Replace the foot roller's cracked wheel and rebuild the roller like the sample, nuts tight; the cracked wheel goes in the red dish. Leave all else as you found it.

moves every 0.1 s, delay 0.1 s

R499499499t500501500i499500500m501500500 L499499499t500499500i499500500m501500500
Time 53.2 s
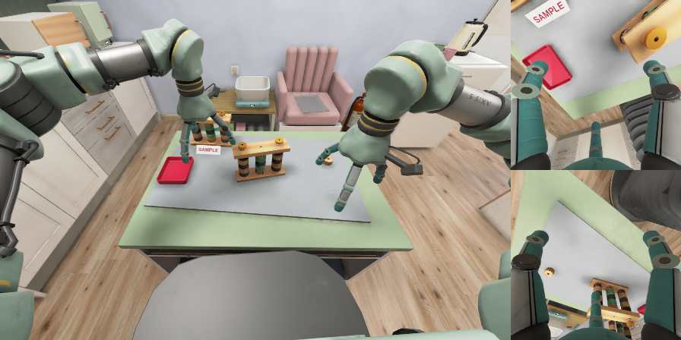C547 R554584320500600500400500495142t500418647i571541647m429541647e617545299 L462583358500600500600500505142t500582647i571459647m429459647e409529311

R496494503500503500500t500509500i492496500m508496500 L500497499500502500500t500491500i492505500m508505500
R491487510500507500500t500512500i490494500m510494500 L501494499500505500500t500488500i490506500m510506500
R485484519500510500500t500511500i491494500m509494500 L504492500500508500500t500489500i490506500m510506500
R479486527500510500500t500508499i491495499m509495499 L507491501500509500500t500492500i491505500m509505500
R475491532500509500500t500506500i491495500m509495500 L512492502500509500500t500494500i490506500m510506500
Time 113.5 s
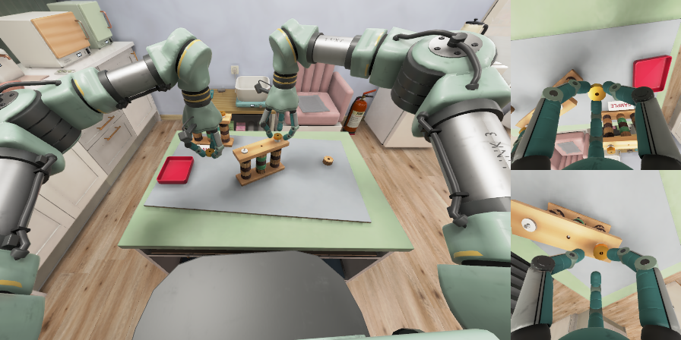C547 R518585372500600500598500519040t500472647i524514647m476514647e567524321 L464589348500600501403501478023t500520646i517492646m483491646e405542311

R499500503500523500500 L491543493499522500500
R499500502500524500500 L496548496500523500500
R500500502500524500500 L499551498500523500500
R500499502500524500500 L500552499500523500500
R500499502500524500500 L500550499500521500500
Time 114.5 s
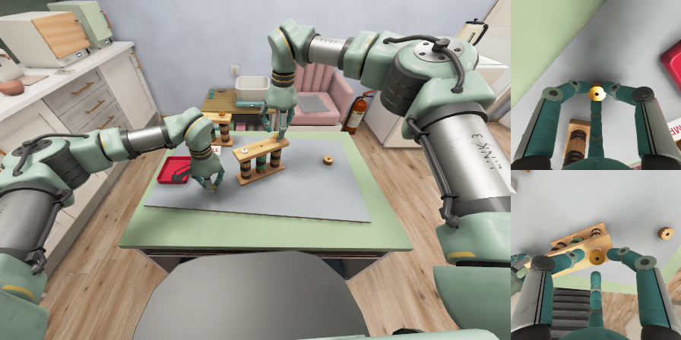C547 R518586376500600500589500455040t500472647i524514647m476514647e564526322 L462625347500600500404500529023t500520646i517492646m483491646e402563309

hold
hold
hold
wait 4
R502502497500504500500
R503505496500509501500
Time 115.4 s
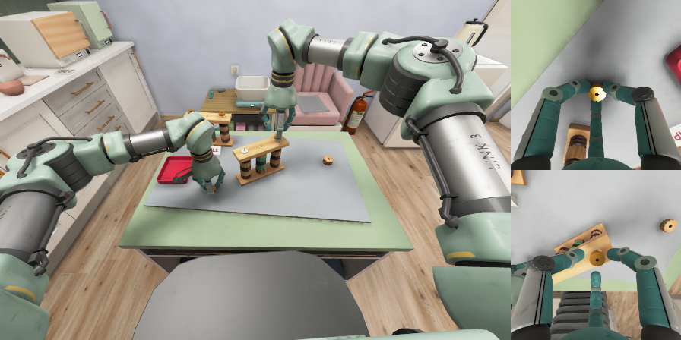C547 R518586376500600500586500450040t500472647i524514647m476514647e564526322 L462625347500600500404500529023t500520646i517492646m483491646e402563309

R503511496500515501500
R502514497500522501500
R501512497500536500500 Li496502498m505504497
R501506498500551500500
R501501499500562500500
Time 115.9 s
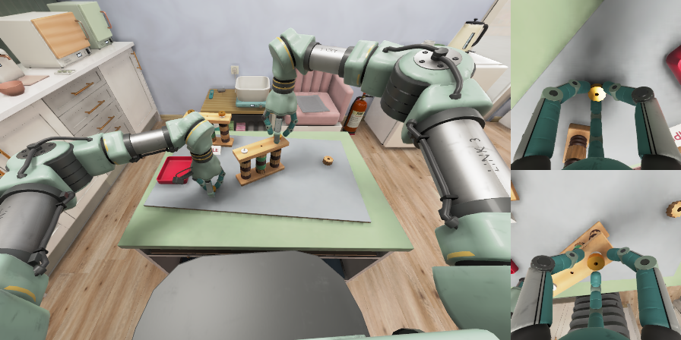C547 R518591375500600500560500420040t500472647i524514647m476514647e566529322 L462625347500600500404500529023t500520646i517491646m483491645e402563309

R500499498500567500500
R500499498500568500500
R500499498500568500500
R500499499500567501500
R501499499500567501500e498511503
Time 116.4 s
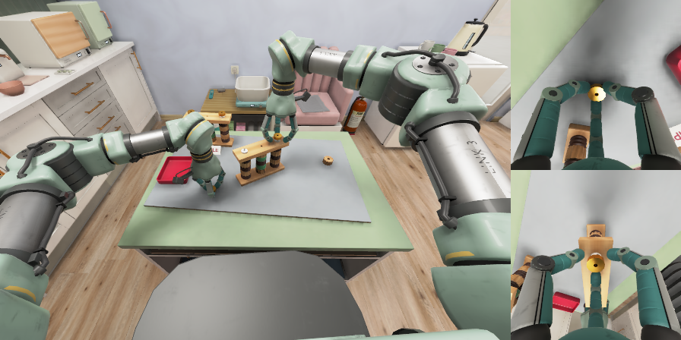C547 R518591375500600500476500403040t500472647i524514647m476514647e567531323 L462625347500600500404500529023t500520646i517491646m483491645e402563309

R501499499500568501500
R501499498500568500500
R500499498500568500500
R500498498500567500500
R500499498500567501500
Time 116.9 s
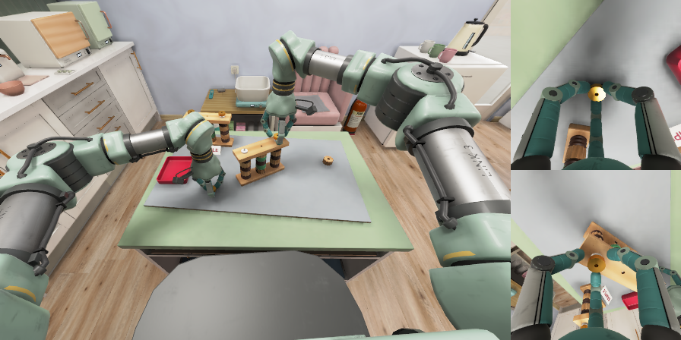C547 R518591375500600500406500466040t500472647i524514647m476514647e567535323 L462625347500600500404500529023t500520646i517491646m483491645e402563309

R501499499500564501500
R501499499500546500500
hold
R500498498500508500500
R500499498
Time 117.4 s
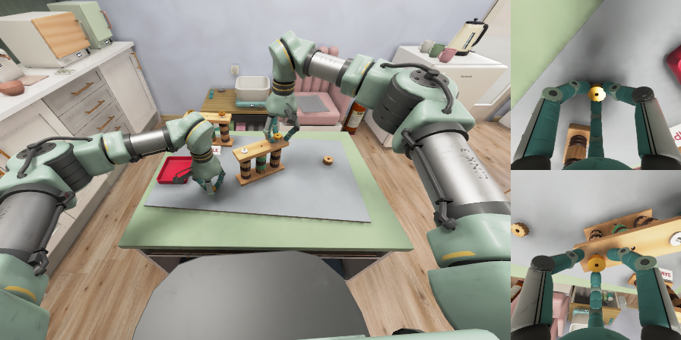C547 R518591375500600500406500534040t500472647i524514647m476514647e567536324 L462625347500600500404500529023t500520646i517491646m483491645e402563309

hold
hold
R500499499500497500500t500505500i495498500m504498500
R500498499500490500500t500513500i489494500m511494500
R500498499500471500500i489494500m511494500
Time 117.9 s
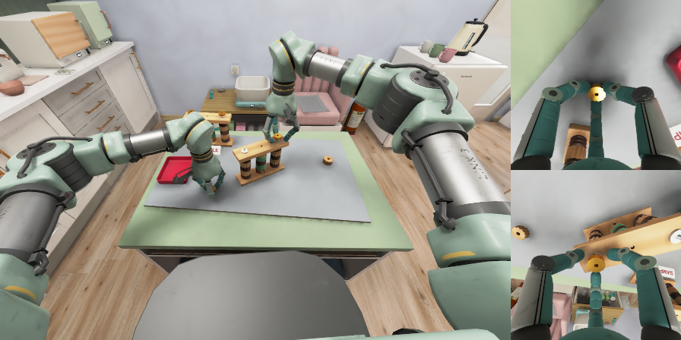C547 R518591375500600500406500534036t500474647i523513647m477513647e567537324 L462625347500600500404500529023t500520646i517491646m483491645e402563309

R500498498500452500500t500505499i496498499m504498499
R500499499500437500500t500503498i495497497m505497497
R500499499500432500500t500506496i491495494m509495494
R500498499500430500500t500508496i489493494m511494494
R500498498501430500500i490494495
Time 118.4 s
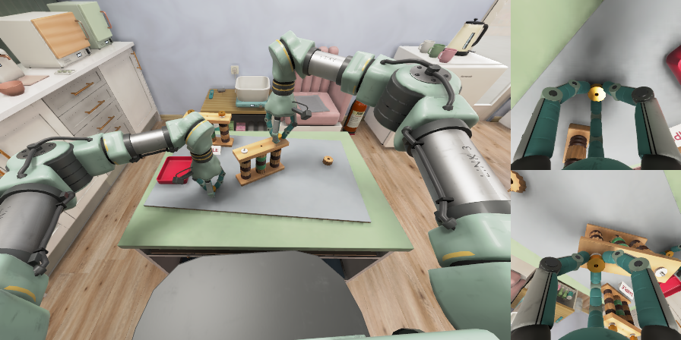C547 R518591375500600500412499452022t500481646i517509646m483509646e567534323 L462626347500600500404500529023t500520646i517491646m483491645e402563309

R500498498501429500500
R500498498501429500500m509494495
R501499498500430499500
R501498499500430499500
R501499499500430500500
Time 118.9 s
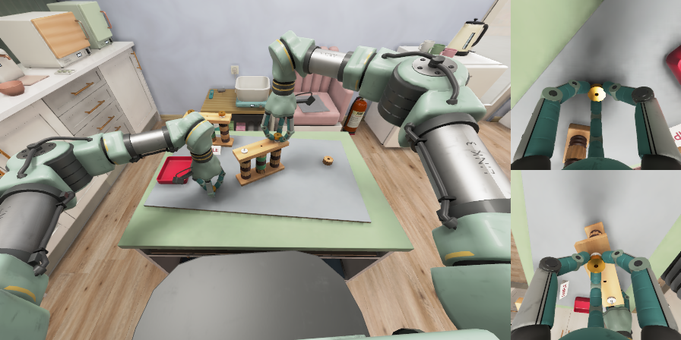C547 R518591375500600500496500400022t500481646i517509646m484509646e566530323 L462625347500600500404500529023t500520646i517491646m483491645e402563309

R500498499500430500500
R500499498500430500500
R500498498501430500500
R501499498501429500500
R501498498500429500500e497502501
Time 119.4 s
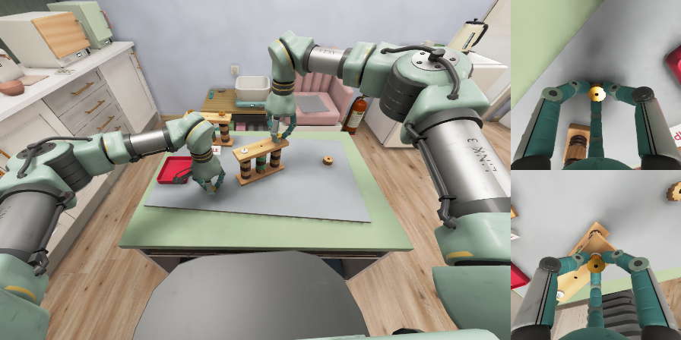C547 R518591375500600500577500436022t500481646i517509646m484509646e566528322 L462625347500600500404500529023t500520646i517491646m483491645e402563309

R501499499500430500500
R500499499500430500500
R501499499500430500500
R501498498500429500500
R501498498500430500500
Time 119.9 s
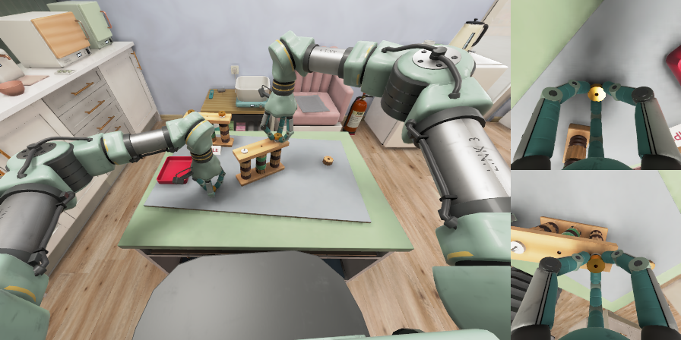C547 R518591375500600500594500533022t500481646i517509646m484509646e566528322 L462626347500600500404500529023t500520646i517491646m483491645e402563309

R500498498500432500500
R500498499501444500500
R500497499501460500500
R501496499501478500500
R501497498500490500500t500506497i492497497m507495497
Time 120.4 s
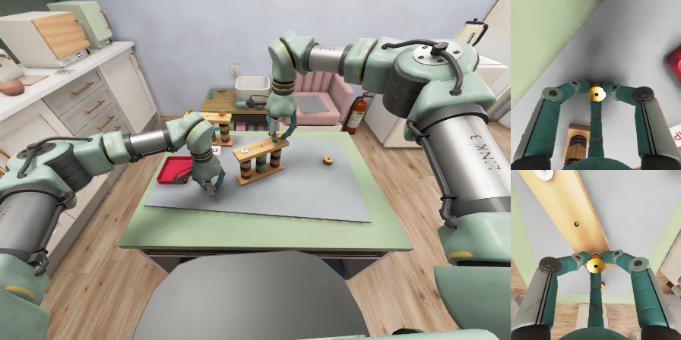C547 R518591375499600500539500592022t500481646i517509646m484509646e565526322 L462626347500600500404500529023t500520646i517491646m483491645e402563309

Rt500505498i494498498m505496498
Ri494498497
Ri494497497m506496497
R501497499500501500500
R502489499500503500500
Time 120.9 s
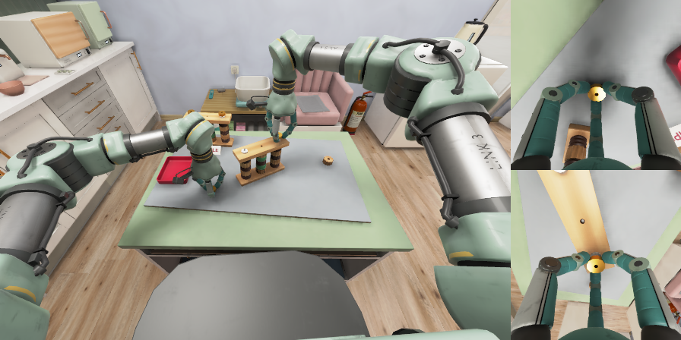C547 R518590375499600500535500594023t500481646i516510646m483509646e565526322 L462626347500600500404500529023t500520646i517491646m483491645e402563309

R505481501500507500500
R516477506500513500500
R530480512500519500500 Lt500495497i497502499m504504498
R545487519500522500500
R552494523500522500500
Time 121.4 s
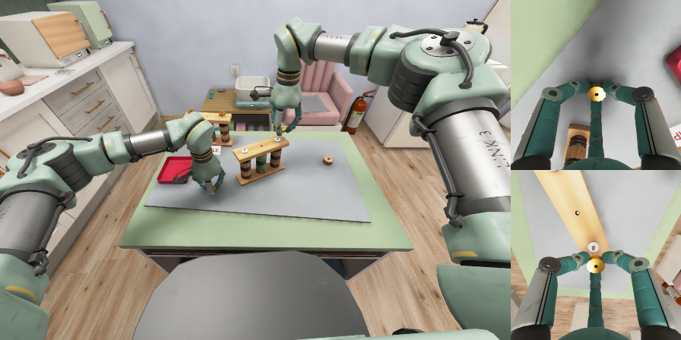C547 R527583379500600500552500585023t500481646i516510646m483509646e567523320 L462626347500600500404500529023t500520645i517491646m483491645e402563309

R551504522500522500500
R546513520500522499500
R536524515500523499500i495496498
R528533511500523499500
R518545506500524500500
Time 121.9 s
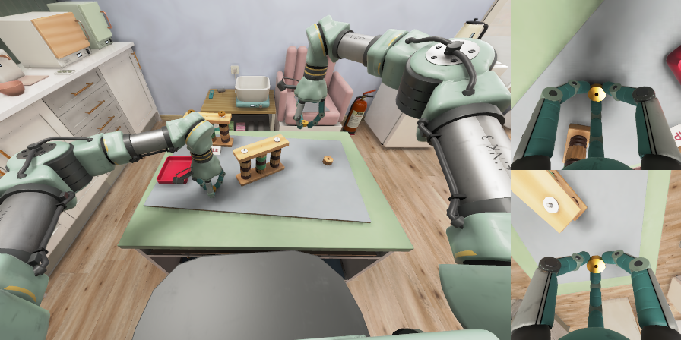C547 R545590387500600499577500564023t500481646i517509646m483509646e571529321 L462626347500600500404500529023t500520645i517491646m483491645e402563309

R511553503501524500500
R504560500501524500500
R501561499501523500500
R499558498500522500500
R500551498500519500500
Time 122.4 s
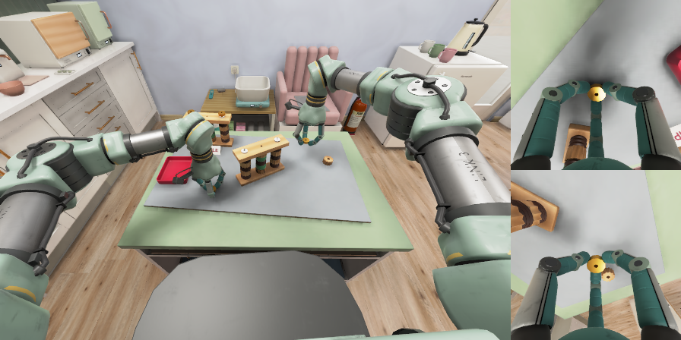C547 R547612389500600500593500537023t500481646i517509646m483509646e573544323 L462626347500600500404500529023t500520645i517491646m483491645e402563309

R500539498500513500500
R500526498501507500500
R499513498
hold
R500500498
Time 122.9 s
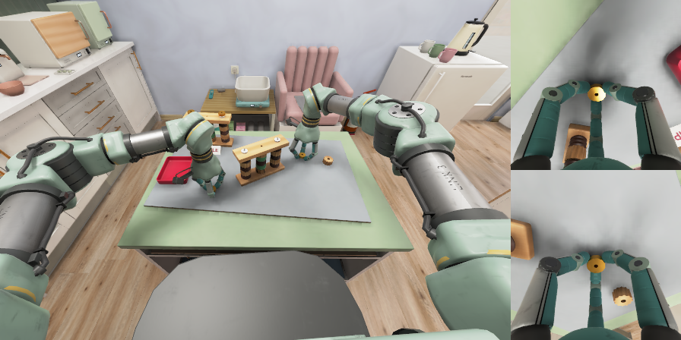C547 R547626389500600500598500522023t500481646i517509646m483509646e572551324 L462626347500600500404500529023t500520645i517491646m483491645e402563309

hold
hold
Rt500503499i497498499m503498499 L500500499t500498499i498501499m502502499
R500500498t500501500i500500501m501500500 Lt500501500i499500500m501500500
Rt500498500i501501500m499501500 Lt500502500i501499500m499499500
